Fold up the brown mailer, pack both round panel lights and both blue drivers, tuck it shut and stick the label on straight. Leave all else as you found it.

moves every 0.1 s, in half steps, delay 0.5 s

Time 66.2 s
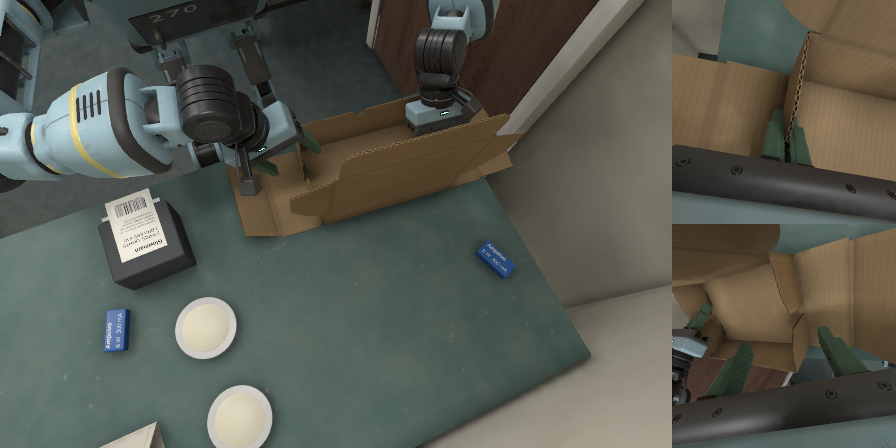C570 R486654331537592513413539469076e389616314 L562679347518584449405501468002e578626448

R518558505507500481500
R538516512513500461492
R545490514518500451500
R543478512518500451500
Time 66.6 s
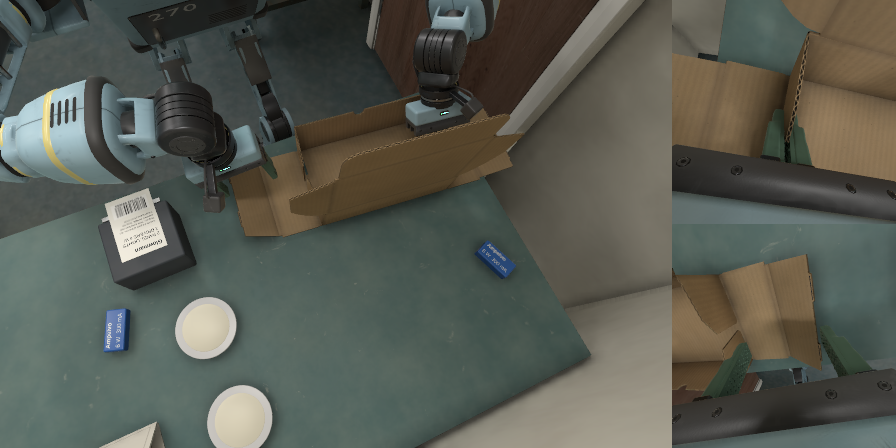C570 R468670324517598506407518467081e382619314 L562679347518584449405501468002e578626448

R536464510513500461500
R529454509510500472500
R528452507505500482500e499490499
R531452507505500488500
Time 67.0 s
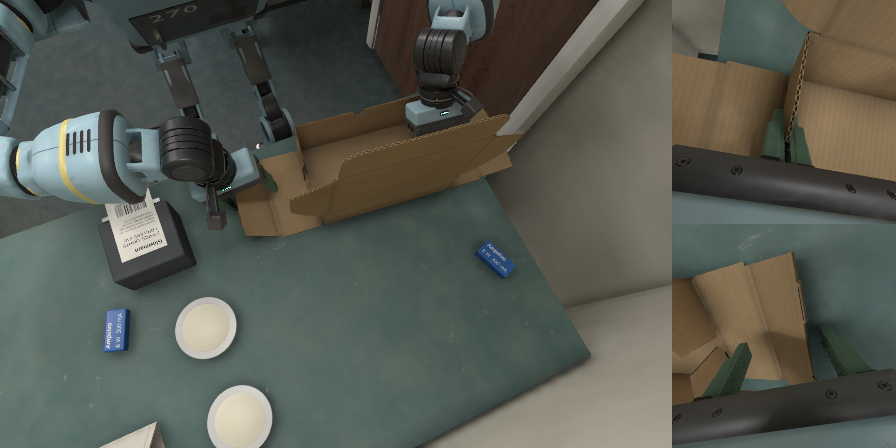C570 R474676327540590515415543470073e375630314 L562679347518584449405501468002e578626448

R536454510503500492500
R539458511502500493500
R540466512
R543472512
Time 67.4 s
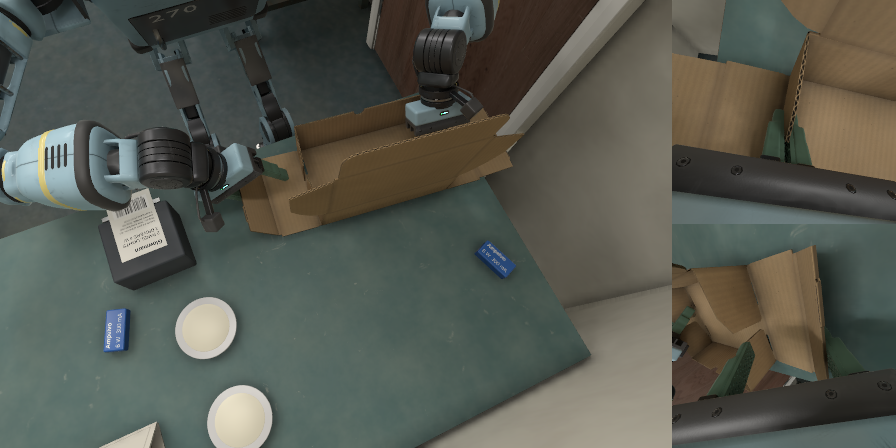C570 R480668329558578521426562474073e371632314 L562679347518584449405501468002e578626448

R547476514
R550482517
R552488516
R553494517
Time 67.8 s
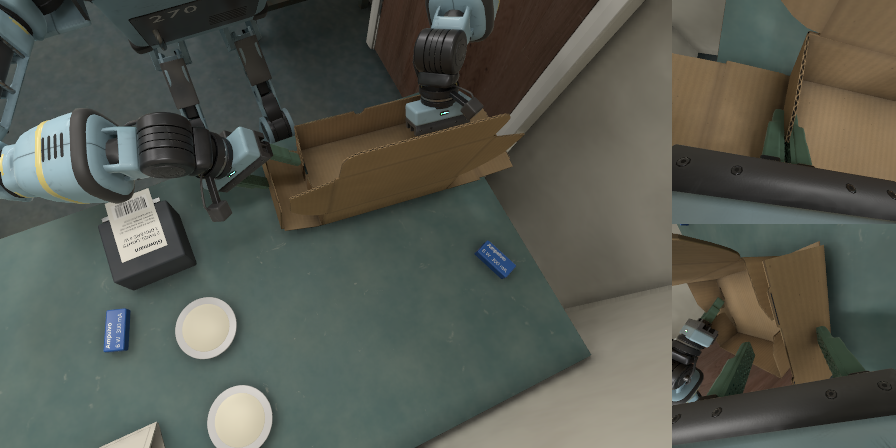C570 R487658331563574522430567475073e378629314 L562679347518584449405501468002e578626448

R553500517
R552506516
R542508514
R529508509
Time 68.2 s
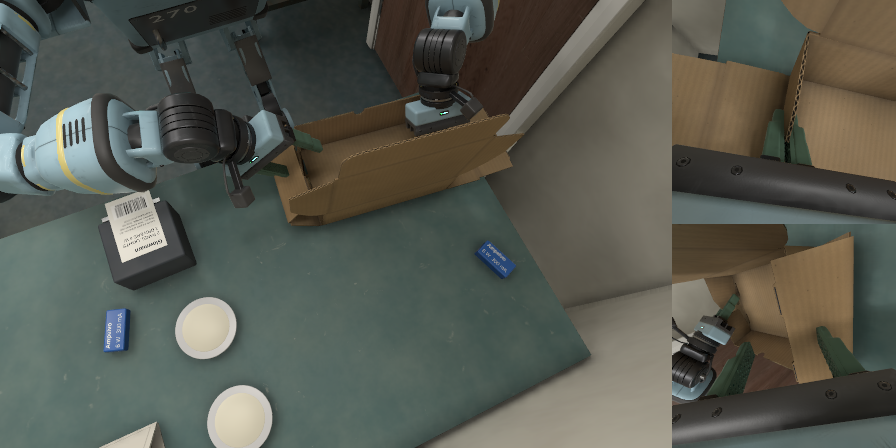C570 R497653335563574522430567475073e388626314 L562679347518584449405501468002e578626448

R517506504
hold
hold
hold
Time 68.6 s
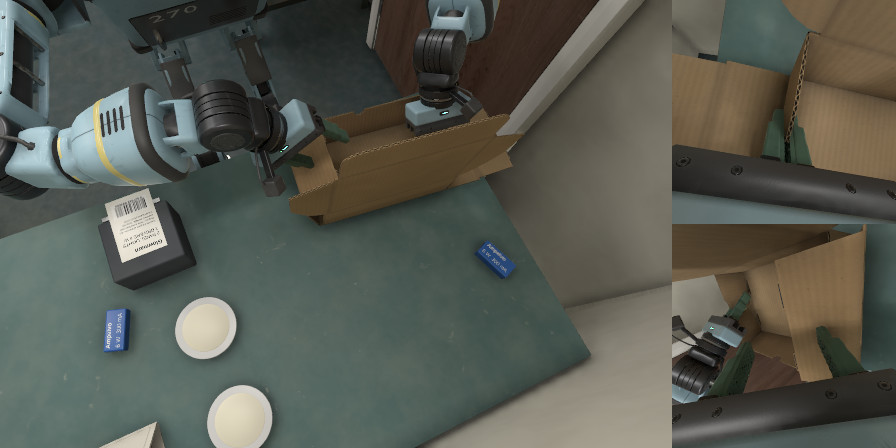C570 R509653339563575522430567474072e399626316 L562679347518584449405501468002e578626448

R495510497500500506500
R486518494498502513476
R481524493496502514500
R481524493496500514460
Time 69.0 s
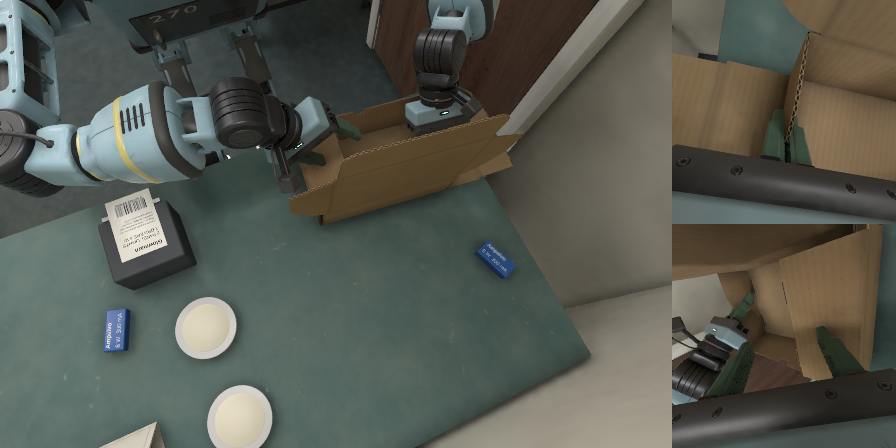C570 R511653339563574522430567474072e401626316 L562679347518584449405501468002e578626448

R483524493496500514460e497488500
R485522495495500515461
R493516498491500526500
R503508500488500538500
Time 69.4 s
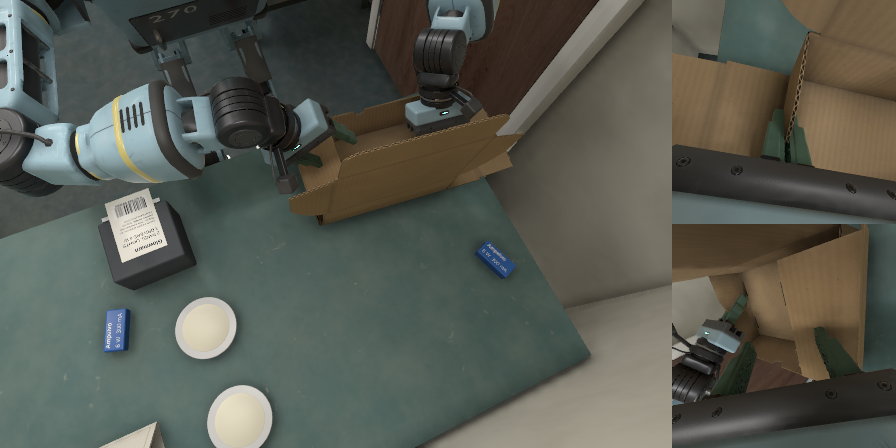C570 R508656338558579520426562474054e400625316 L562679347518584449405501468002e578626448

R507504502486500542500
R506504500486500545500
R506504500486500545500
R504502499485500540500
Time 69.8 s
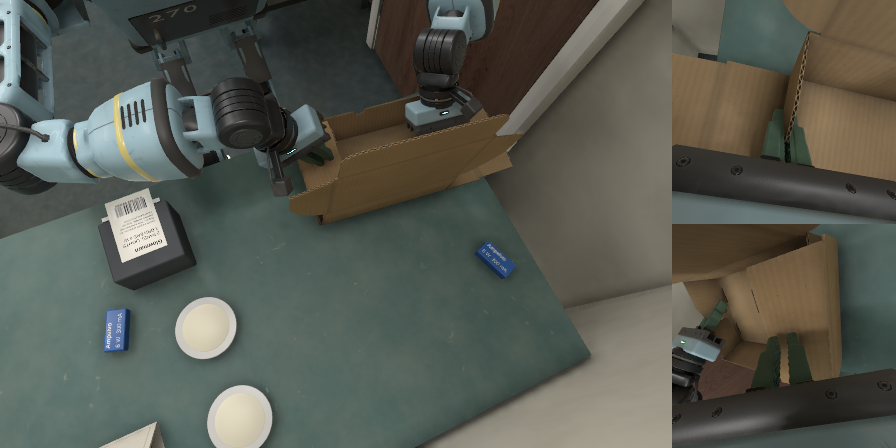C570 R504660337543589515416546470000e403621317 L562679347518584449405501468002e578626448

R495502497490500525500
R485502492497500511523
R479504489500500506500
R481504490498500504540
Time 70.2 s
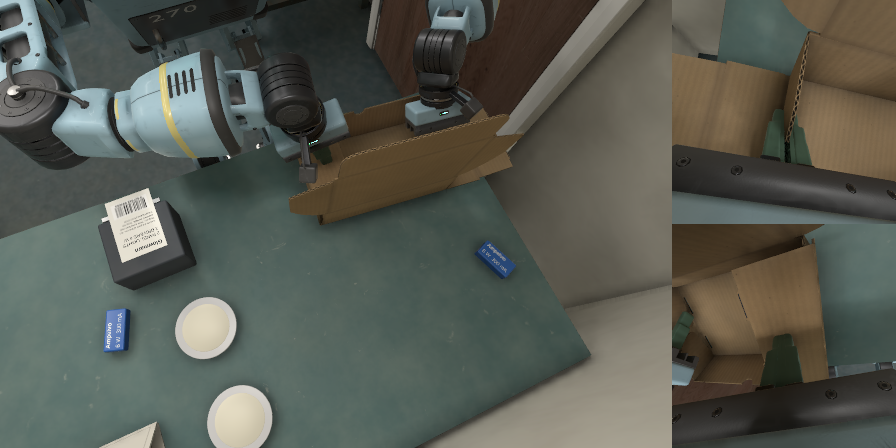C570 R505660338516599506407517468000e420612325 L562679347518584449405501468002e578626448

R481502490498500504540
R482504492497500503540
R490518495492500500500
R500534497486500499500
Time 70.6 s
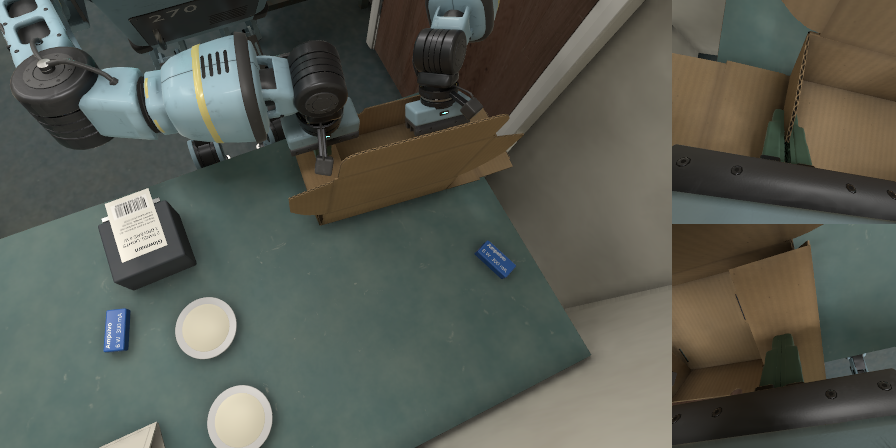C570 R502660337504600502406504467013e423609327 L562679347518584449405501468002e578626448

R508540500482500498489
R513540502479500495480
R512540505475500493500
R510538502472500490488e508492506
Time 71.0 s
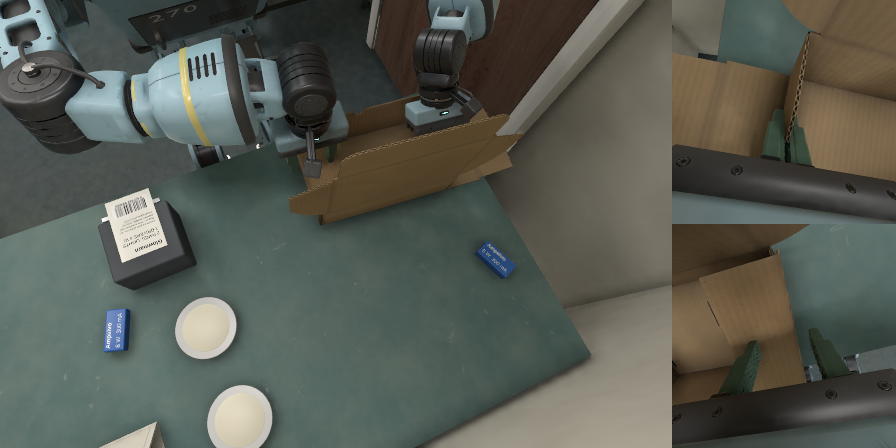C570 R498661335503600498406502467068e420609325 L562679347518584449405501468002e578626448

R506534500472500490500
R497534497471500491492
R493534495471500491500
R492534494473500494490
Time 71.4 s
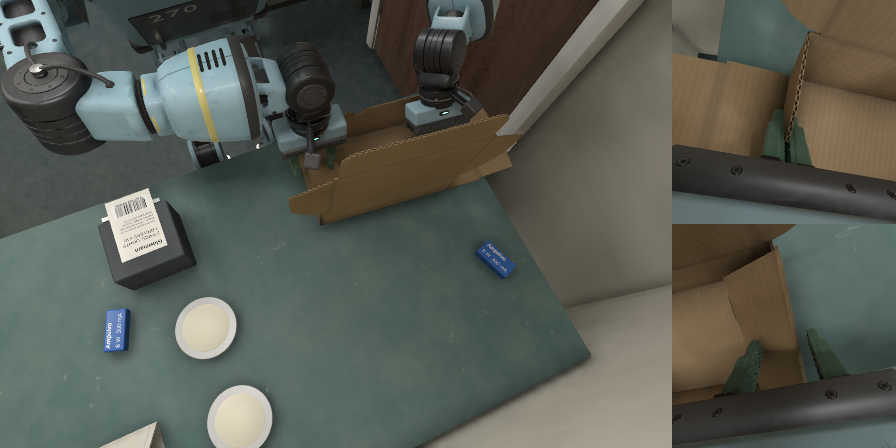C570 R500670336508597478406500467042e422610326 L562679347518584449405501468002e578626448

R488534492483500499490
R484532491494500503490
R481528490500500506490
R479524489502502509490
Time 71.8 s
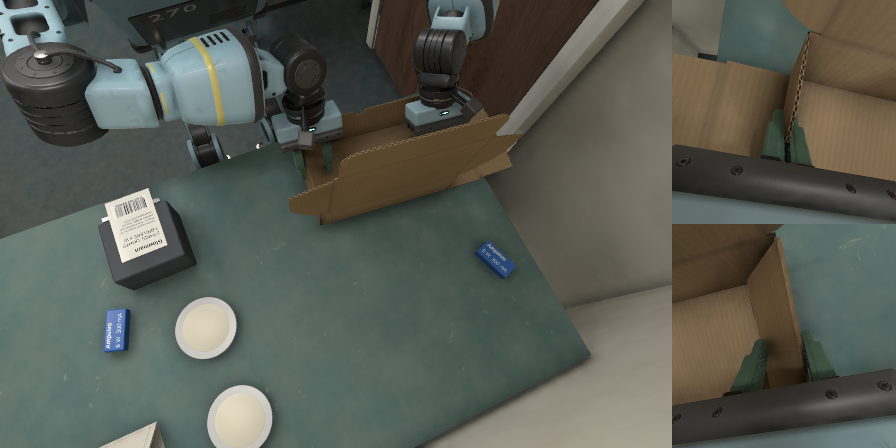C570 R500672336517588456406502467038e422606327 L562679347518584449405501468002e578626447

R479522489502502509490
R482520489502502509490
R485518489502502509490
R486518491501502507490
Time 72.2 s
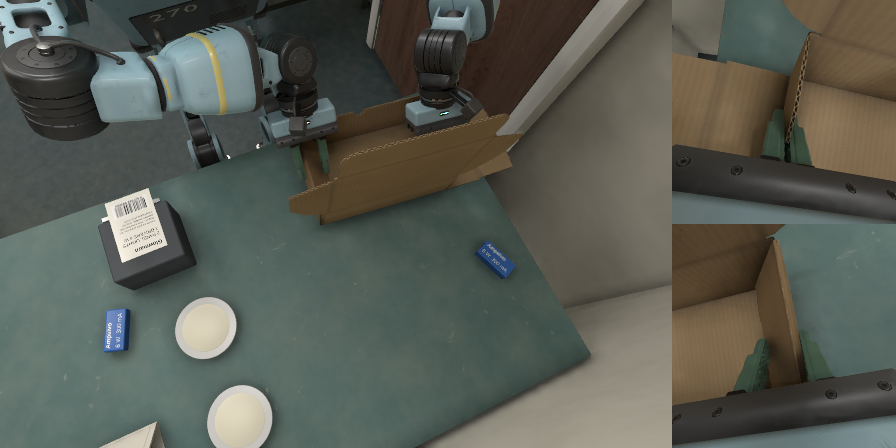C570 R500673336521584450406503466034e423605328 L562679347518584449405500468002e578626447

R486524491501502507490
R489532491503502506490
R489540491503500506490
R490546492504500507490
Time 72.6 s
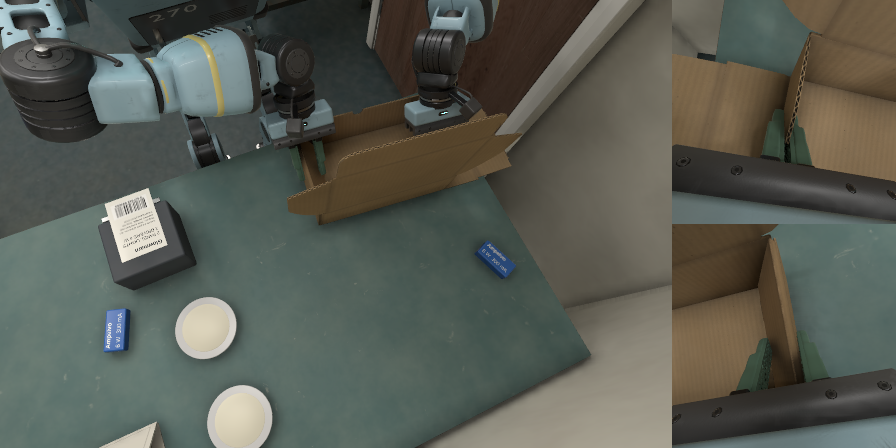C570 R498674336520585451406502467030e422605327 L561679347518584449405500468003e578626447

R492546491502502509490
R493544493504502510490
R497538494504500507491
hold
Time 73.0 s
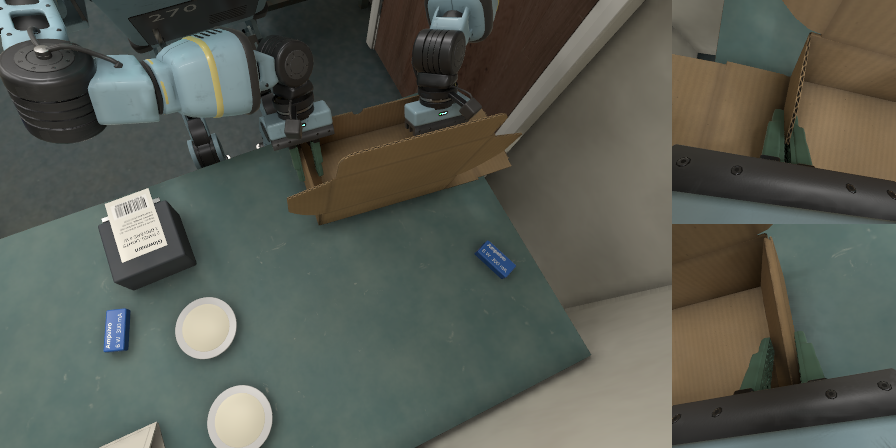C570 R498674336521584450406503466023e422606327 L561679347518584448405500468003e578626447

hold
R502522496
hold
hold
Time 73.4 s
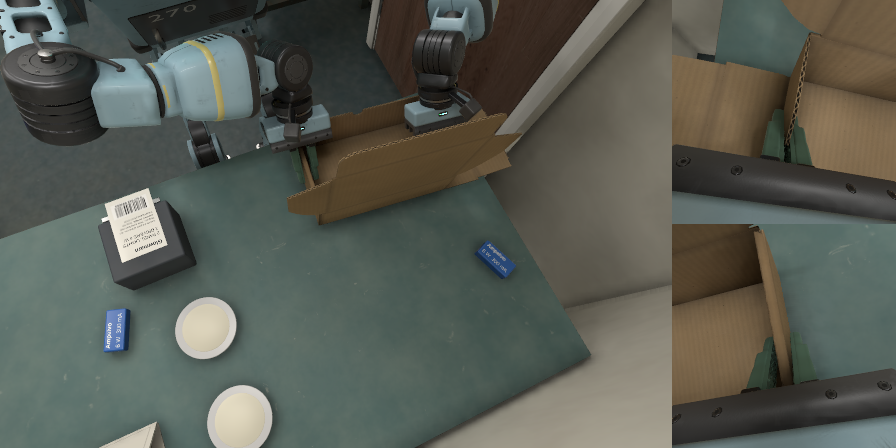C570 R497677335518585450406501467014e422607327 L561679347518584448405500468003e578626447

hold
hold
hold
hold
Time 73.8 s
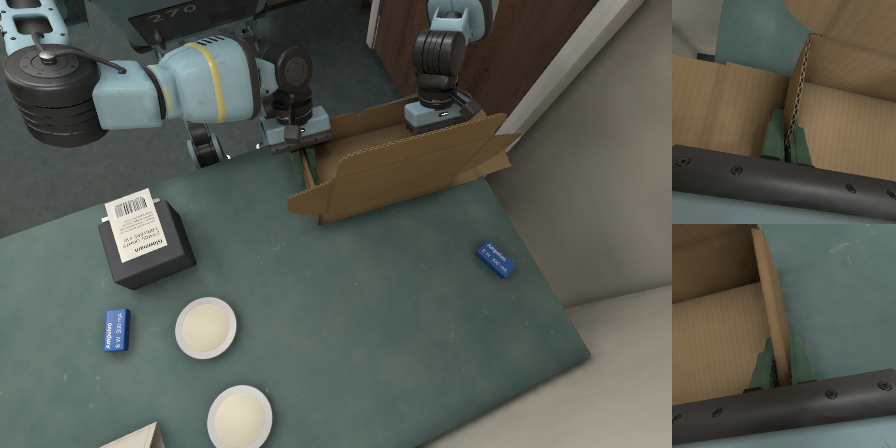C570 R497678335518585450406500467013e422607327 L562679347518584448405500468003e578626447

hold
R503500497
R503486497503498500494
R503482497
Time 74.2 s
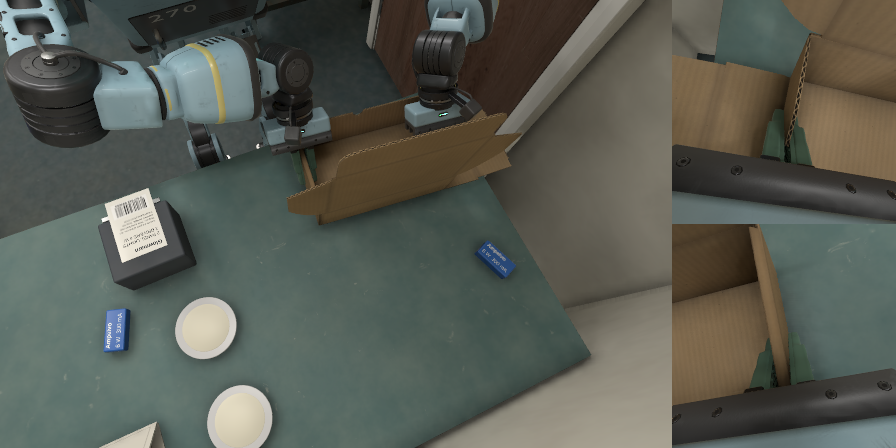C570 R496678335517585451405500467012e422607327 L562679346518584448405500468002e578626447

R504486499499500499500
hold
hold
R504496499500498494504
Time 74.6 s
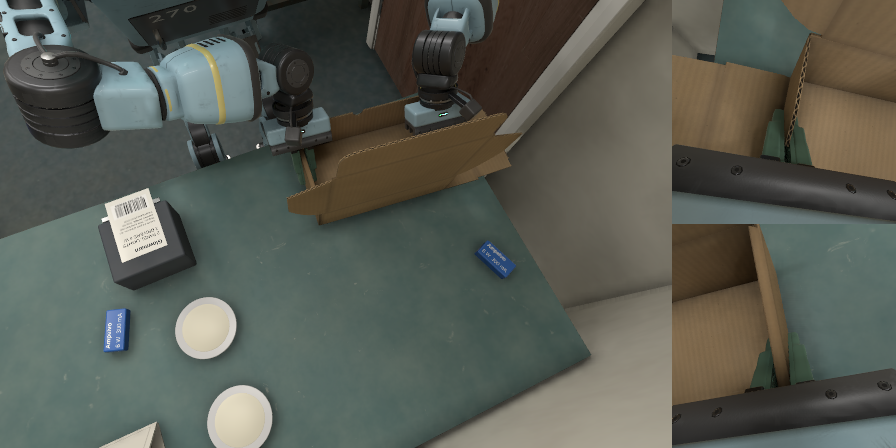C570 R496677335516586452406500467010e422607327 L562679346517584448405500468002e578626448

hold
R503496500
R503496500500500494500
hold
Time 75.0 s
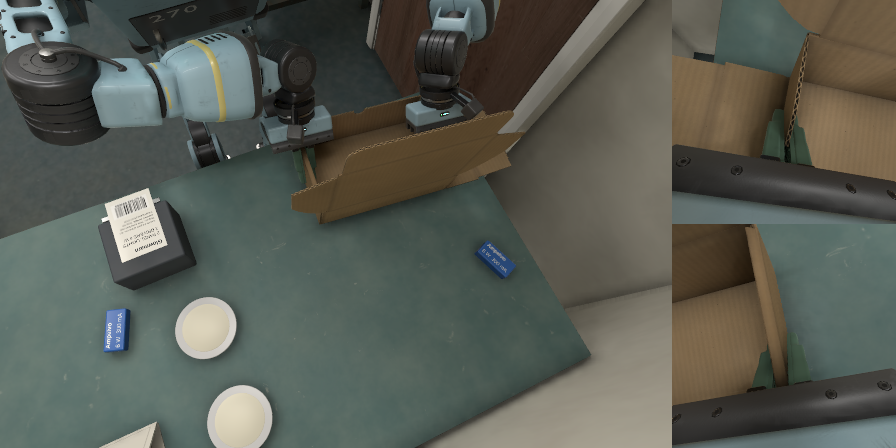C570 R497676335515586451405497467009e423606327 L562679346516584448405499468002e578626448

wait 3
R501494501
hold
hold
R503496500
hold
R503496500500498494510
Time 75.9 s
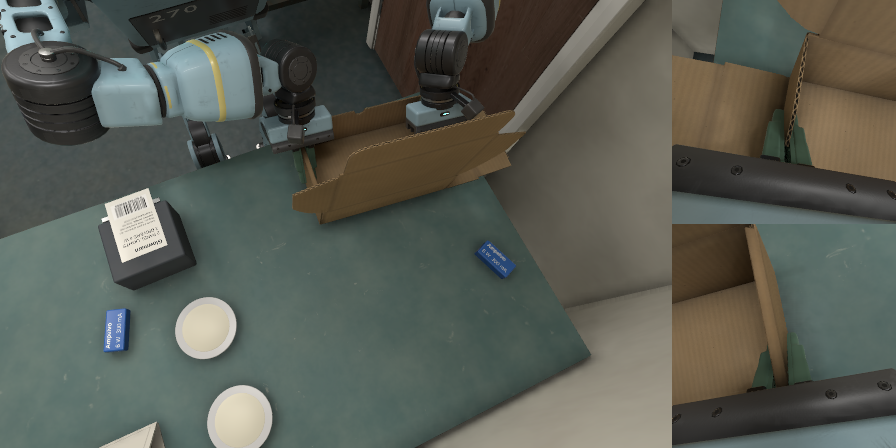C570 R497676335515586451405498468009e423606327 L562679346516584448405498468002e578626448

R503500500
R501508501
R500516500
R500518500
R500520500501500499490
R500518500
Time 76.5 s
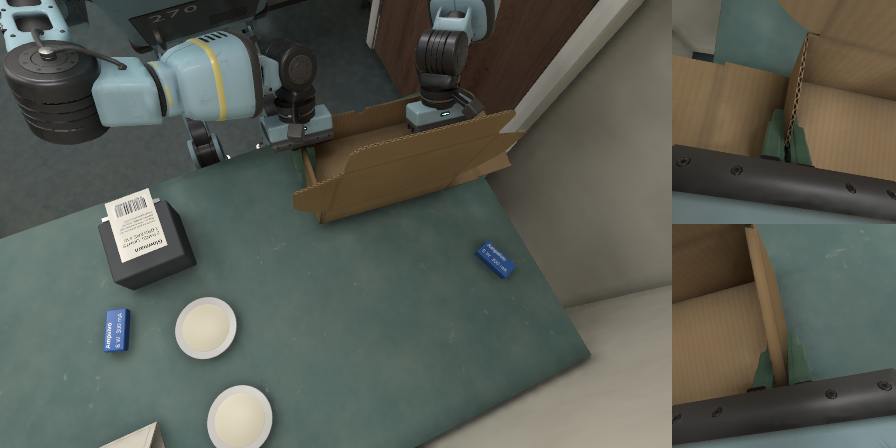C570 R497675335515586451405498467019e422606327 L562679346517584448405499468002e578626448

R501514499
hold
hold
hold
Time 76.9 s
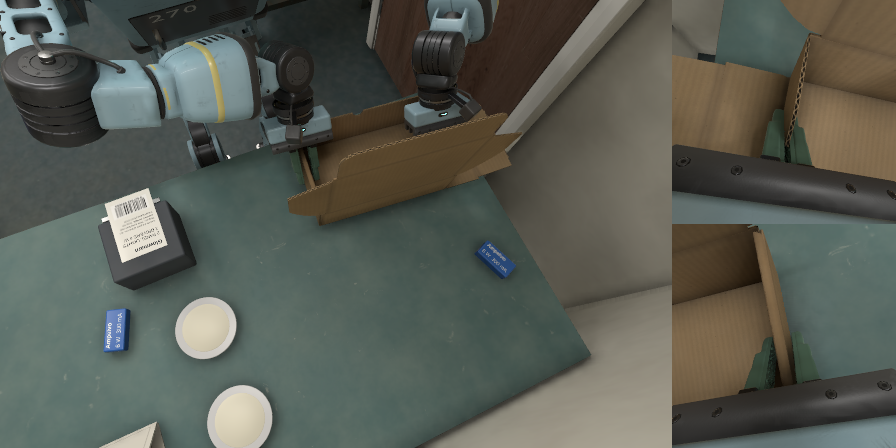C570 R497677335517586451406500467019e422607327 L562679346518584449405501467002e578626447

hold
hold
hold
R503522500501500501496
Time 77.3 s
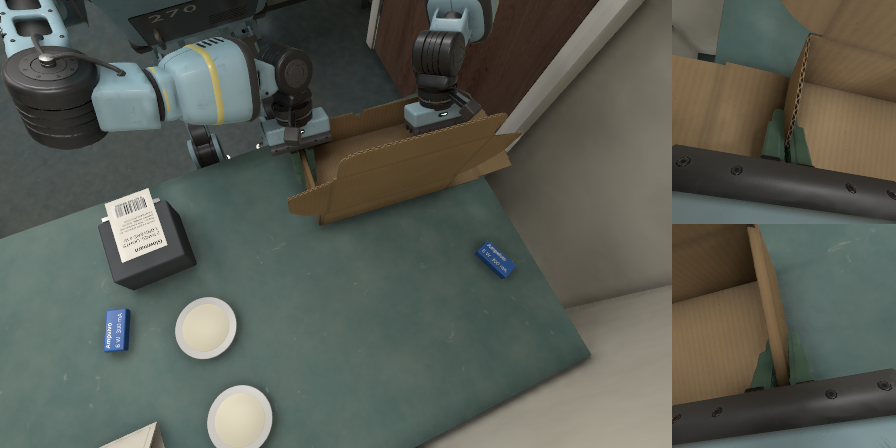C570 R496678335517586451405501467011e422608327 L562679346518584449405501467002e578626447

R503530500501500501509
R504536499
R504540499
R504538499
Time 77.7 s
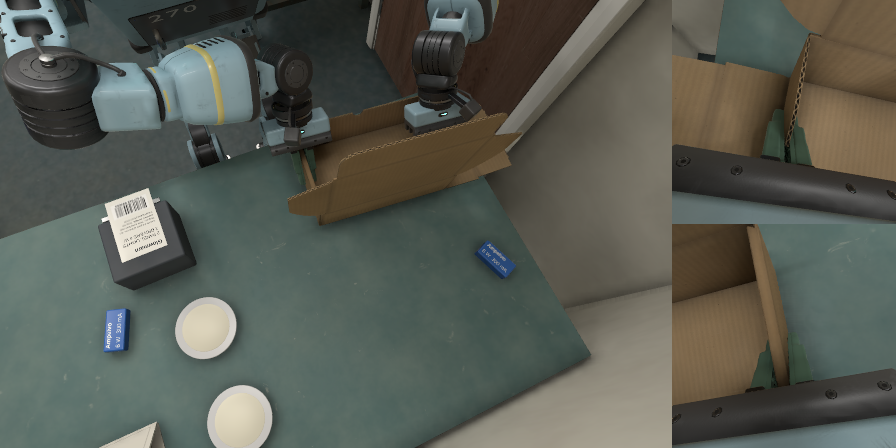C570 R496678335517586451405501467011e422608327 L562679346518584449405501467002e578626447

hold
R504534496
hold
hold
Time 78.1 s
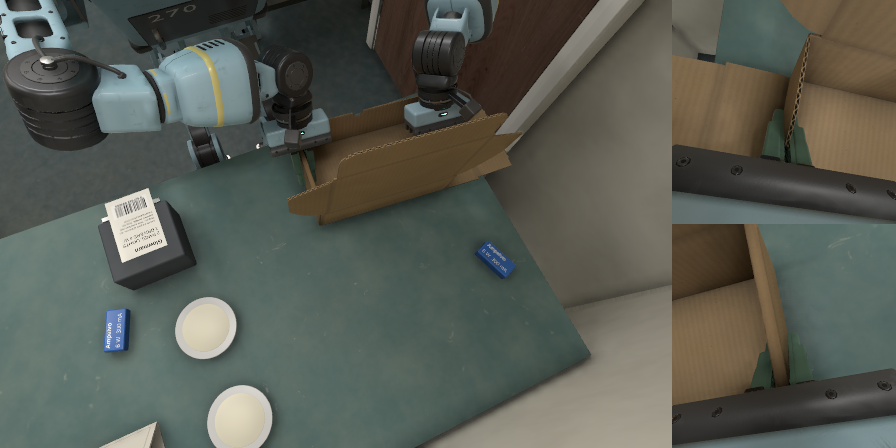C570 R496679335516587453405500468011e422609326 L562679346518584449405501467002e578626447

hold
R504510496494498500510
R504488496499498501505
R506472495512500505500
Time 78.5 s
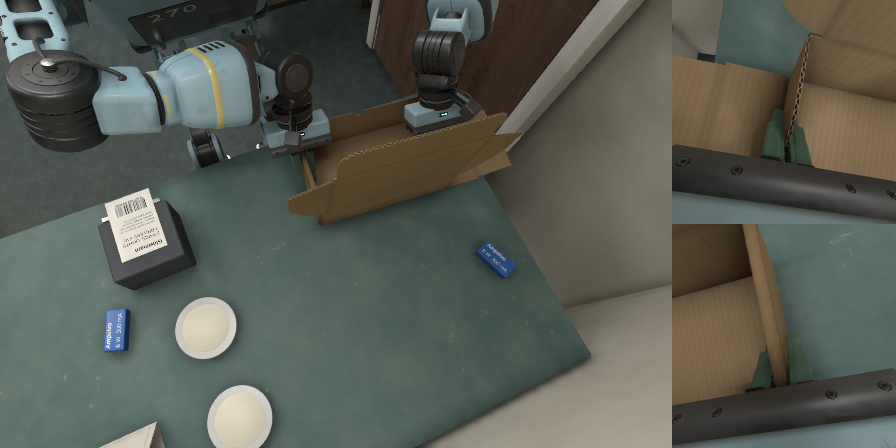C570 R496679335517587454405501468011e422609326 L562679346518584449405501467002e578626447

R504464496528500510514
R503464497535500512500
R501466499535500512500
R501478499521500508500
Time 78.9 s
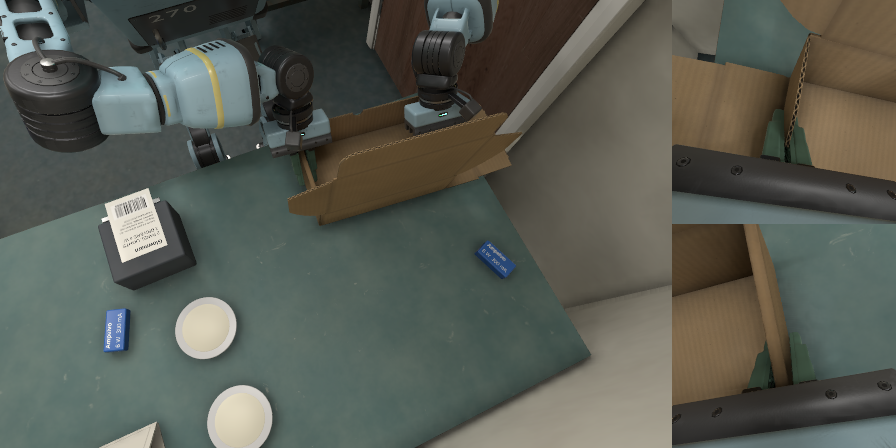C570 R497678335516589456406500467016e421608326 L562679346518584448405500467002e578626447

hold
R501502501500500500500
hold
hold
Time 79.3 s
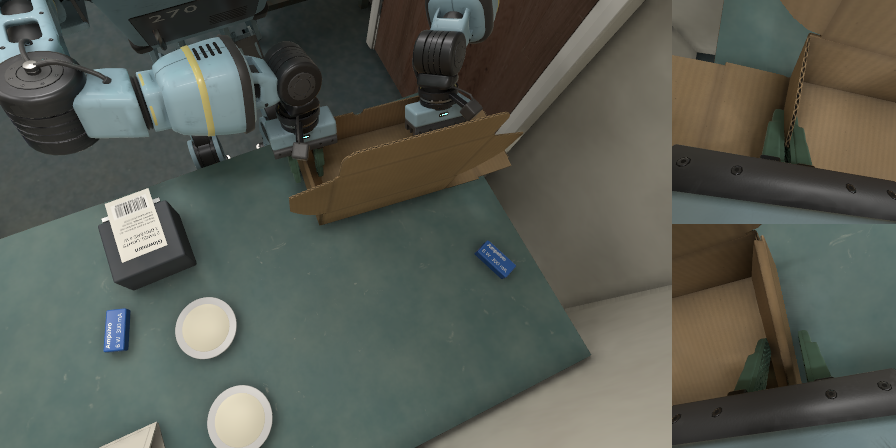C570 R497671335508597478406501467035e419608325 L562679346518584448405500467002e578626447

hold
R506516500482500495500
R510530502464500490500
R511534503460500488500
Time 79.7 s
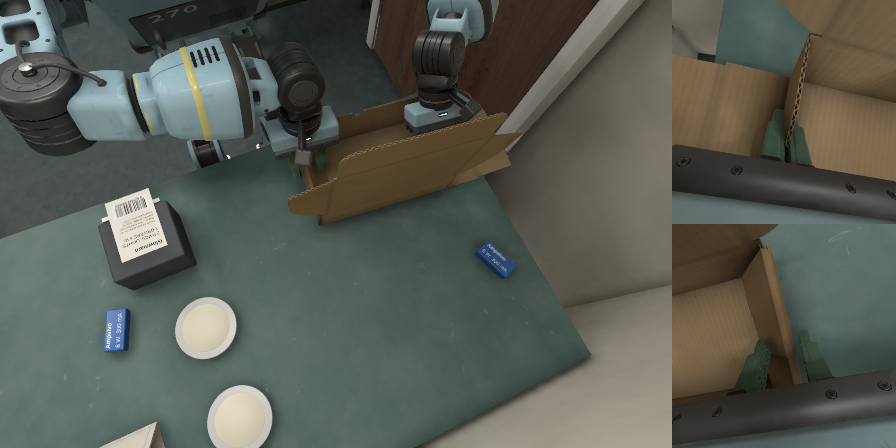C570 R497670335507598480406501467035e419608325 L562679346518584449405501467002e578626447

R511528503465500488487
R503516500479500492500e512488511
R495506497492500497476e500488503
R496502498
R500500500500498500493
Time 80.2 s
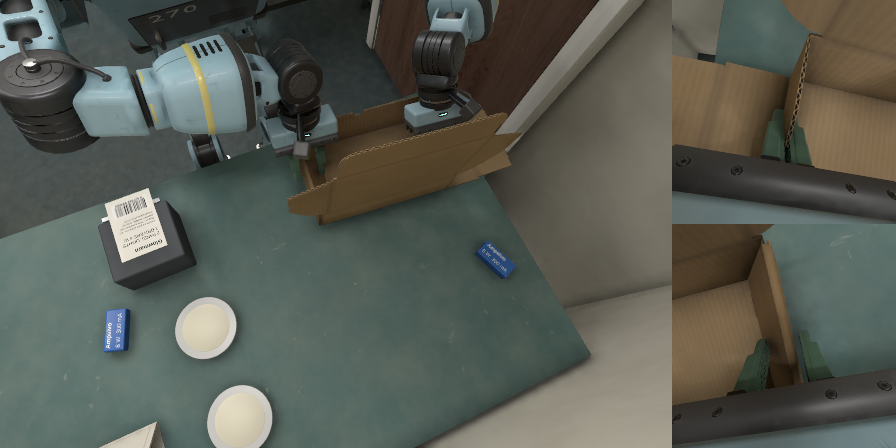C570 R498673335513592464406500467035e422607327 L562679346518584449405501467002e578626447

R500498500
R503496500500500500500
R503494500
R504494499501500499497
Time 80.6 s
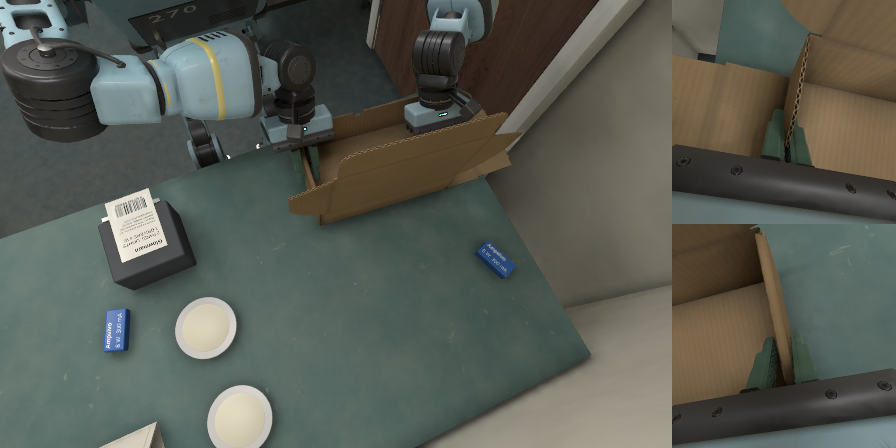C570 R497676335517586451405500467013e422605328 L562679347518584449405501467002e578626447

R503496500501500499504
R503498500501500499508
R503504500
R503512500
